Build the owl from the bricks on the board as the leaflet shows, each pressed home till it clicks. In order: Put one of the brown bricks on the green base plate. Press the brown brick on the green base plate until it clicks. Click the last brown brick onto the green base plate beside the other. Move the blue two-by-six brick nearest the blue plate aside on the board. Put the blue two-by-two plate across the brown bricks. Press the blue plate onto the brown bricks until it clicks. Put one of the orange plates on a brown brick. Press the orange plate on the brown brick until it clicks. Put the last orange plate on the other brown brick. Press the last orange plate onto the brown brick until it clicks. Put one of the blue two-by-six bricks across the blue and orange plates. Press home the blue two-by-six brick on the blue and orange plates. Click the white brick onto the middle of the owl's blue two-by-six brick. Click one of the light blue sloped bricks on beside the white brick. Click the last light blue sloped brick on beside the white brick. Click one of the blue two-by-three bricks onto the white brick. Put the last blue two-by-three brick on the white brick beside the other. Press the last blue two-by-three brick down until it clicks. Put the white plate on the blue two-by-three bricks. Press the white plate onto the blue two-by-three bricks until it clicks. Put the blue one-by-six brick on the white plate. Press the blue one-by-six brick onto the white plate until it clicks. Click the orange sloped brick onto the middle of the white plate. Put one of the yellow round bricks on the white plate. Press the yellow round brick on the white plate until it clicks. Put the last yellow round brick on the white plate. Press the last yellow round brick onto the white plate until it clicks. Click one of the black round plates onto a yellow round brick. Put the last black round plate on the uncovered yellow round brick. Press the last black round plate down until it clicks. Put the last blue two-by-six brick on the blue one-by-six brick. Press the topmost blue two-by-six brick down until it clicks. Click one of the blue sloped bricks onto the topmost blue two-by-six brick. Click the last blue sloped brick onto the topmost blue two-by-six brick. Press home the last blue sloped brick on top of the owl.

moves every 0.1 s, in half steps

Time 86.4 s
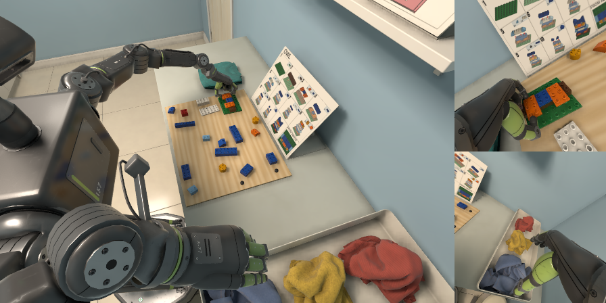C553 R491599272500600501599499515096t515488623i521606624m504606625r487607622l472604602e420553206 L490694485504598482403500476026t516482607i516425607m506455563r490457556l478458551e406619453

L500498500500500500500
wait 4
Lt499492497i501509498
Lt500498500i500502500
Lt500502500i500499500
Lt500504502i500496501
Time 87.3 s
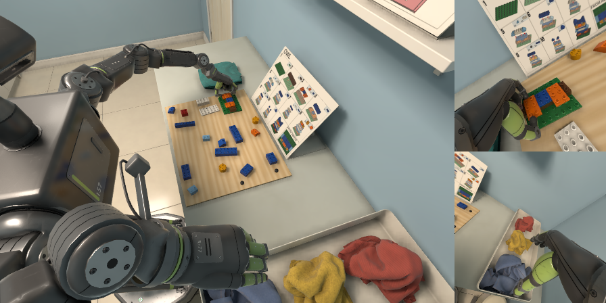C553 R491599272500600501599499515096t515488623i521606624m504606625r487607622l472604602e420553206 L490694485504598482403500476028t516483608i516425608m506455563r490457556l478458551e406619453

Lt499505504i499495503
Li499496503
Lt499502501i499498502m500501505r500502504l500502504
Lm500502507r500501504l500501503
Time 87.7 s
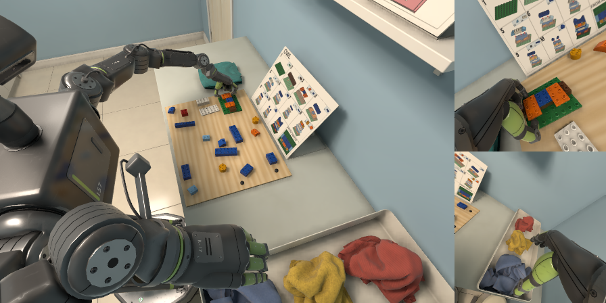C553 R491599272500600501599500515096t515488623i521606624m504606625r487607622l472604602e420553206 L490694485504598482403500476034t515487611i515419611m506456566r490458558l478460553e406619453

Lm500501507r500502507l501502505
L497496497m500500506r500500504l501500503
L497492497r500499503l500500503
L497488497m500499503r500500502l500500502
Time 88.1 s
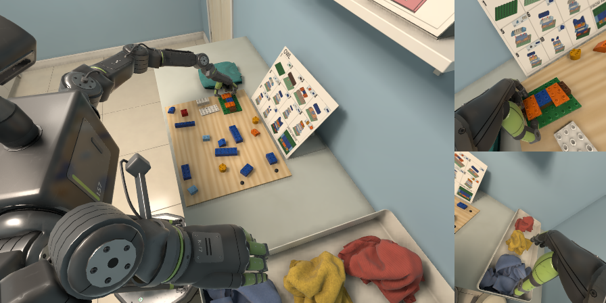C553 R491599272500600501599500515096t515488623i521606624m504606625r487607622l472604602e420553206 L490693485504598482403500476034t515487611i515419611m506457573r490458563l478460557e405619453

L497486497r500500502
L499490499m500500501l501500501
Lr500501501l501500501
L500496497r500501501
hold
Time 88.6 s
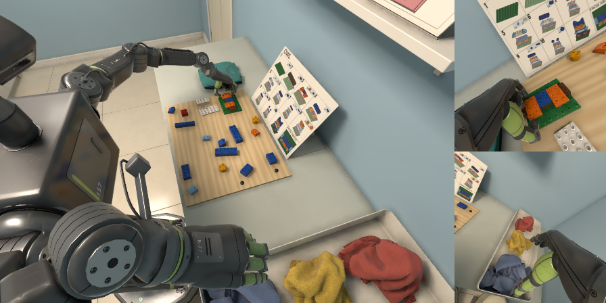C553 R491599272500600501599500515096t515488623i521606624m504606625r487607622l472604602e420553206 L490692485504598482403500476034t515487611i515419611m506457574r490460566l479460559e405618453

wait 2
L499494499
L499488499
L499482499
L497480497
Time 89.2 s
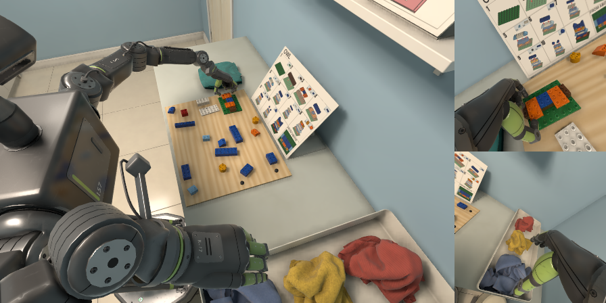C553 R491599272500600501599500515096t515488623i521606624m504606625r487607622l472604602e420553206 L490690485504598482403500476034t515487611i515419611m506457574r490460566l479460559e404617454

L497482497
hold
hold
hold
Lt500503505i500494510
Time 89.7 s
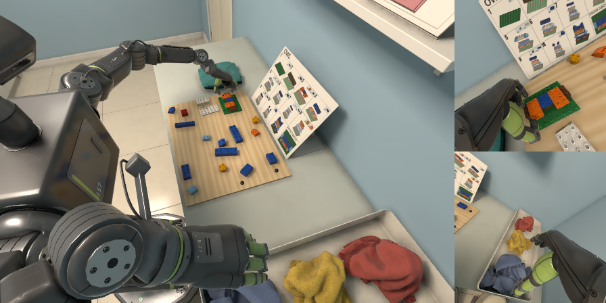C553 R491599272500600501599500515096t515488623i521606624m504606625r487607622l472604602e420553206 L490688485504598482403500476034t515487611i515419611m506457574r490460566l479460559e403616454

Lt500508512i500489514
Lt501509512
hold
Lt502503503
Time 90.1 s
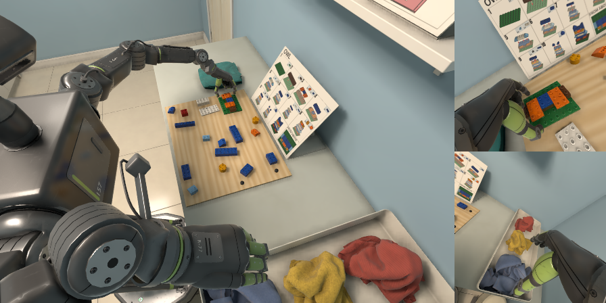C553 R491599272500600501599500515096t515488623i521606624m504606625r487607622l472604602e420553206 L490688485504598482403500476049t516497623i515408625m506457574r490460566l479460559e403616454

hold
hold
Lt498500500
L499494499
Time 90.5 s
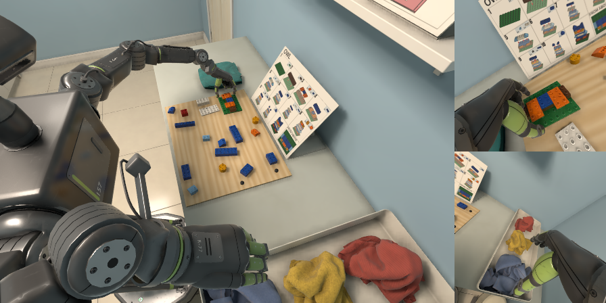C553 R491599272500600501599500515096t515488623i521606624m504606625r487607622l472604602e420553206 L490689485504598482403500476050t516498625i515408625m506457574r490460566l479460559e403616454

L499486499
L499480499
L501478499
L511480500506500497500
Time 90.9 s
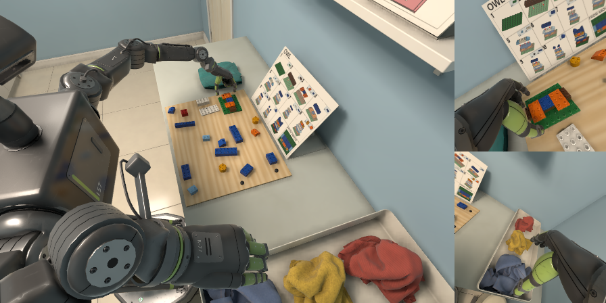C553 R491599272500600501599499515096t515488623i521606624m504606625r487607622l472604602e420553206 L491685485505598482403500476050t515497625i515408625m506457574r490460566l479460559e403615454

L534484503519498490500
L551492504529496484500
L554496504529496484500
L544498502523496486500
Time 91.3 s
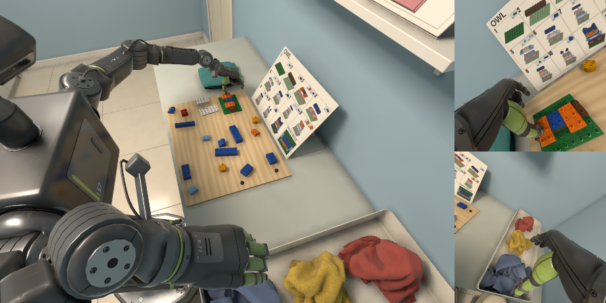C553 R491599272500600501599500515096t515488623i521606624m504606625r487607622l472604602e420553206 L501684487515599501404515475050t515497625i515408625m506457574r490460566l479460559e405615454

L521496499513498493500
L504496499
L497496500
hold
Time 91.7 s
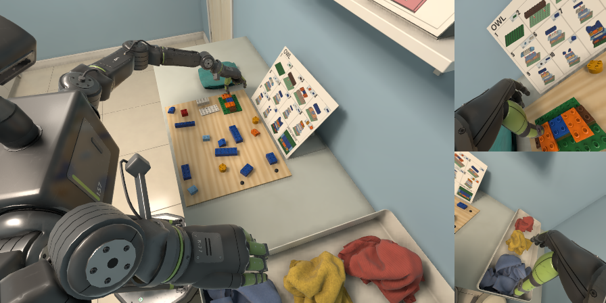C553 R491599272500600501599499515096t515488623i521606624m504606625r487607622l472604602e420553206 L503684488517599504405517475050t515497625i515408625m506457574r490460566l479460559e406615454

L499500499
L500510500
L500518500
L500520500
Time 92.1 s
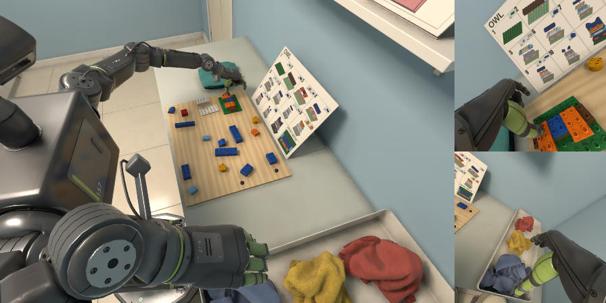C553 R491599272500600501599500515096t515488623i521606624m504606625r487607622l472604602e420553206 L504687488517598505405517475050t516498625i515408625m506457574r490460566l479460559e407617453

L499520499
L497526497
L497530497
L497536497
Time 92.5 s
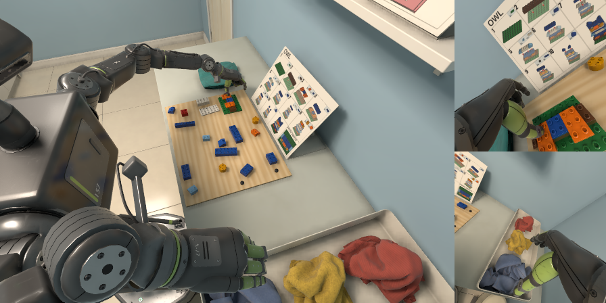C553 R490599271501600501599499515096t515488623i521606624m504606625r487607622l472604602e420552206 L504687488516599504405517474051t515498624i515408625m506457574r490460566l479460559e409618452

L497542497t500499500
hold
L497536497
L499520496
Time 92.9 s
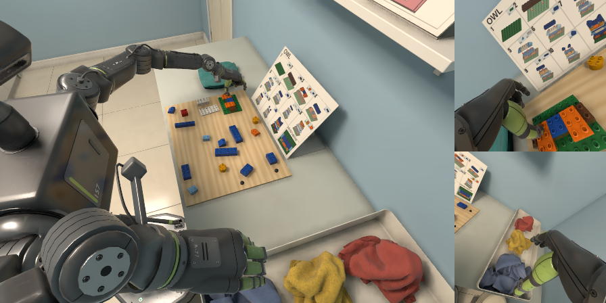C553 R490599271501600501599499515096t515488623i521606624m504606625r487607622l472604602e420552206 L503688488515599504405515474050t515498624i515408625m506457574r490460566l479460559e410619452

L499506496
L500498497
L499492499e490488504
L497484497
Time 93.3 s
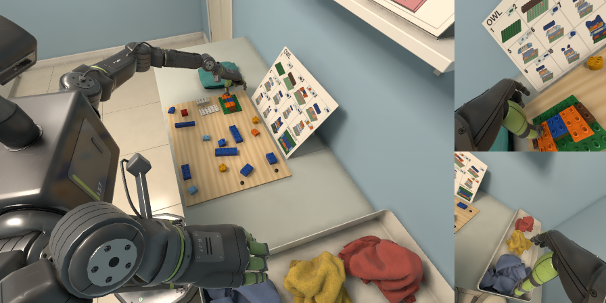C553 R491599272500600501599500515096t515488623i521606624m504606625r487607622l472604602e420553206 L504687488516599504405516475050t515498624i515408625m506457574r490460566l479460559e408617453

L497478497t500499501
L497484497
hold
Lt500500499
hold
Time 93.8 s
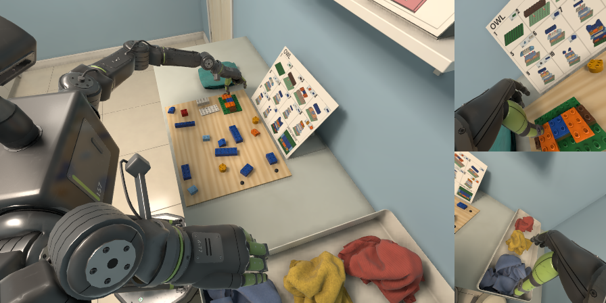C553 R491599272500600501599499515096t515488623i521606624m504606625r487607622l472604602e420553206 L504685488516599504405517475049t515497625i515408625m506457574r490460566l479460559e407615454

L499496499
L499488499t500501500
L499480499
L499474499
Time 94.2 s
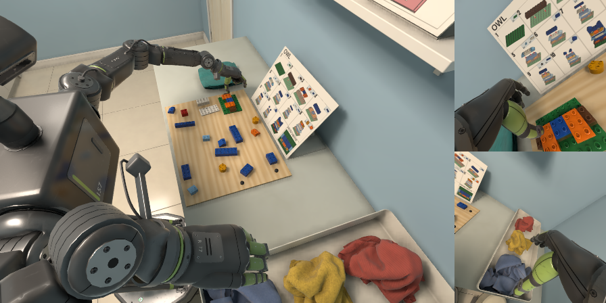C553 R491599272500600501599500515096t515488623i521606624m504606625r487607622l472604602e420553206 L504683488517599505405517475050t515498624i515408625m506457574r490460566l479460559e407615454

L499474496
L497476497
L499482499
L499488499
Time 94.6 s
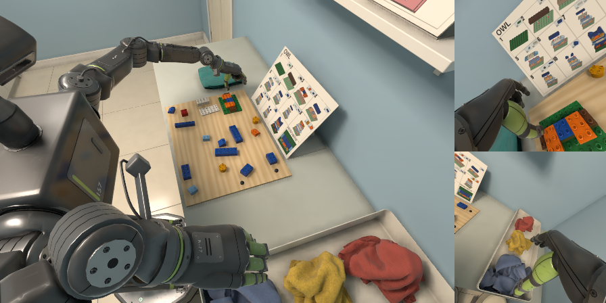C553 R491599272500600501599500515096t515488623i521606624m504606625r487607622l472604602e420553206 L503679488517599505405517475050t515498624i515408625m506457574r490460566l479460559e406613454

hold
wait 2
Li501499500m500500501
Lt500504501i503495501m499498516
Lt500509500i506490500m499482538
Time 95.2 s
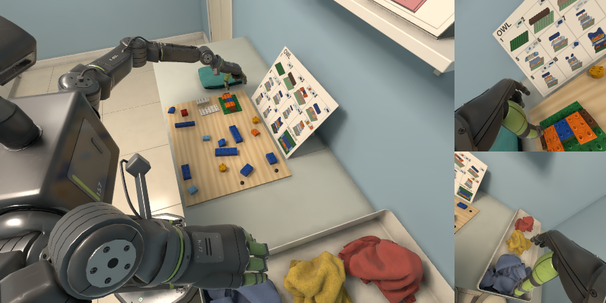C553 R491599272500600501599500515096t515488623i521606624m504606625r487607622l472604602e420553206 L503678488517599504405517475052t515499625i516406625m506457579r490460566l479460559e405613454

Lt500512499i506490500m500451546
Lt500510498i505494499m501443531
Li503496499m501461511
Lm501480500
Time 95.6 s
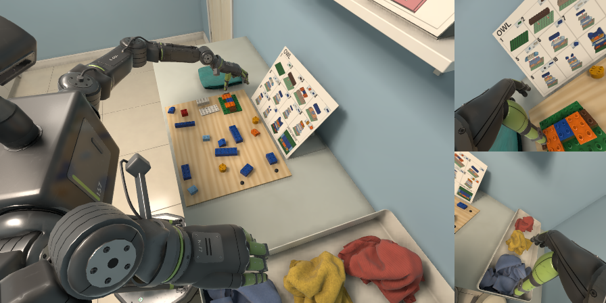C553 R491599272500600501599500515096t515488623i521606624m504606625r487607622l472604602e420553206 L503678488517599504405517475096t515512623i523396625m506401626r490460566l479460559e405613454

hold
Lt500498501i500502501m500502500
L499492493500506500500t500488501i500516501m500513500
L499488484500514500500i500515501
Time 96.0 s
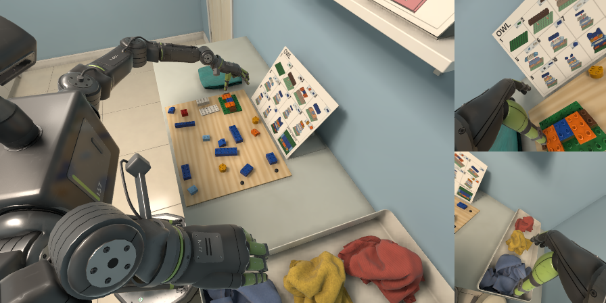C553 R491599272500600501599500515096t515488623i521606624m504606625r487607622l472604602e420553206 L504678488517599504404517476094t515510624i523400626m506401625r490460566l479460559e405613454

L495488474500522503500t500487501i500510500m500512500
L494490462500530503500i500510499m500512500
L494492450500536503500t500494499i500511500m500512500
L493494440500538503500t500491500i500511500m500511500
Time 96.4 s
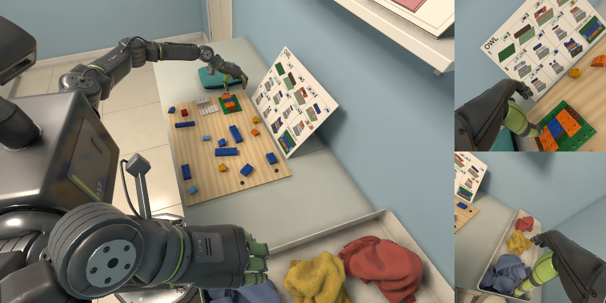C553 R491599272500600501599500515096t515488623i521606624m504606625r487607622l472604602e420553206 L503677481515599501401515494066t515497625i523415625m506415625r490460566l479460559e404613455

L491496433500536503500t500490500i500505500m500505500
L489498428500536503500t500490500i500504500m500504500
L490498423500536503500t500500499
L490500423500536503500t500501500m500501500
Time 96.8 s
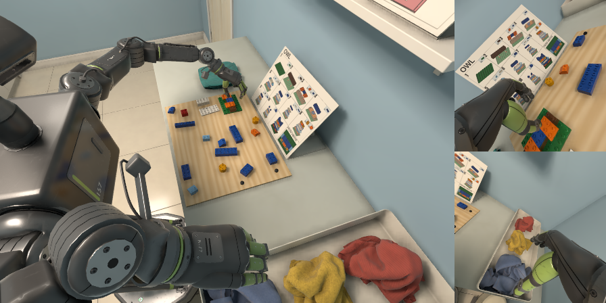C553 R491599272500600501599500515096t515488623i521606624m504606625r487607622l472604602e420553206 L501677464512599497404513525047t515486625i523424625m506424625r490460566l479460559e403613455

L490502423501536504500t500497500i500502500m500502500e504500499
L492502425501536504500t501487499i500506499m500505499r500500498l500500499e513498499
L492502425500536503500t500499500i501500500m500501500r500500501l500501501
L490504423500536503500t500499500i500498500m500498500r500500501
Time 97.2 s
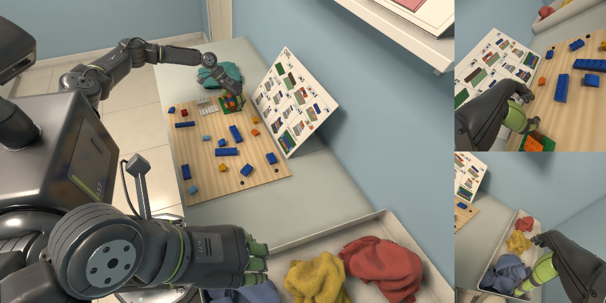C553 R491599272500600501599500515096t515488623i521606624m504606625r487607622l472604602e420553206 L499678448509600495414510550037t515480624i524428625m506427625r490460565l479461559e404614454

L490504423503536503500t500503500
L490506423503536503500
L492506425501536501500
L492508425501536501500
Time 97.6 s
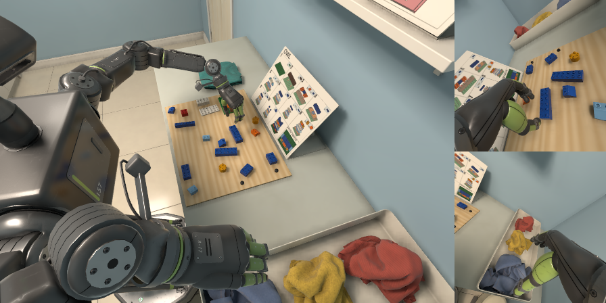C553 R491599272500600501599500515096t515488623i521606624m504606625r487607622l472604602e420553206 L497680431505600495431507572043t515482624i523425625m506424625r490460566l479461560e408616453

L490508423503536503500
L489510425503536503500e531508489
L492510428503536503500
L491512431503536503500
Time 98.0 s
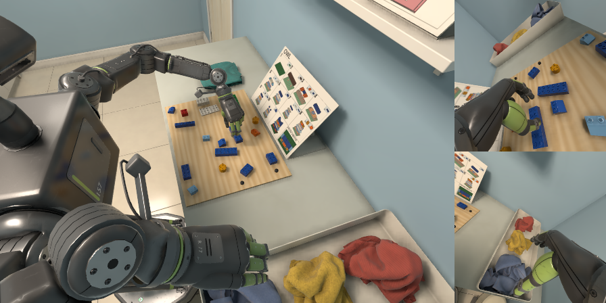C553 R491599272500600501599500515096t515488623i521606624m504606625r487607622l472604602e420552206 L496682417502600496451505587043t515483624i523425625m506424625r490460566l479461560e415619451

L491514436503536500500
L491512445503536500500
L492512455503536500500
L495514466503534500500
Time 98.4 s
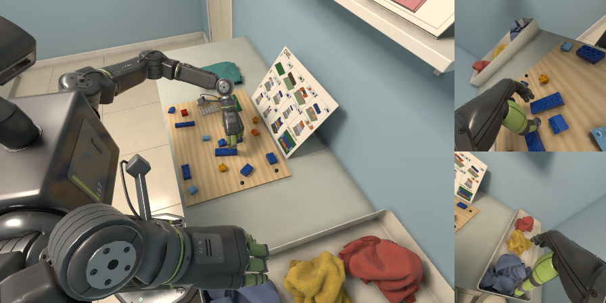C553 R491599272500600501599500515096t515488623i521606624m504606625r487607622l472604602e420553206 L494685404501600498477502597043t515483624i523425625m506424625r490460566l479461560e422622447

L496514476503528500500
L497512486503522500500
L497508494501512501500
L497502497500504500500
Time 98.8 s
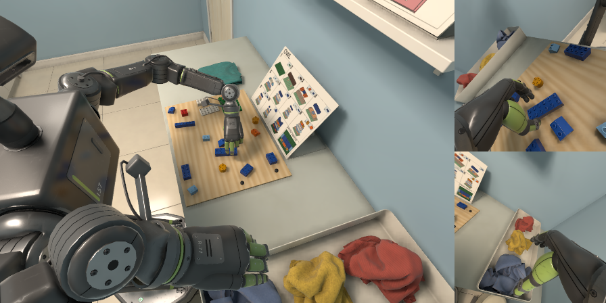C553 R491599272500600501599500515096t515488623i521606624m504606625r487607622l472604602e420553206 L494689399500600500497500600043t515483624i523425625m506424625r490460566l479461560e427624444

hold
hold
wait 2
L499498501
L499500501
